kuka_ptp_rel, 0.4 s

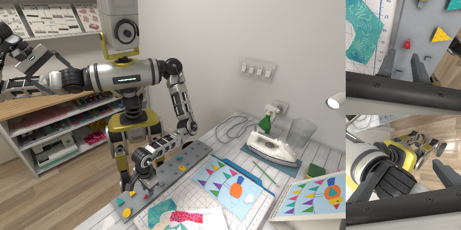R joints 137 96 -72 134 -16 105 -139, 127 -242 1264, -8 55 -83, 48 -71 -52, 110. L joints 35 7 -60 87 34 -100 -3, 385 2 817, 0 0 -100, -88 -47 0, 32. Torso joints 476. Base. Camera 832 -7 1489, -81 24 -54, 29 96 -2

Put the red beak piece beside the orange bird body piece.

R: PTP_REL {A1 -0.01, A2 0.13, A3 -0.02, A4 -0.03, A5 -0.01, A6 0.11, A7 -0.10}
L: PTP_REL {A1 -0.09, A2 -0.99, A3 -0.57, A4 -1.24, A5 -0.37, A6 0.81, A7 -0.14}
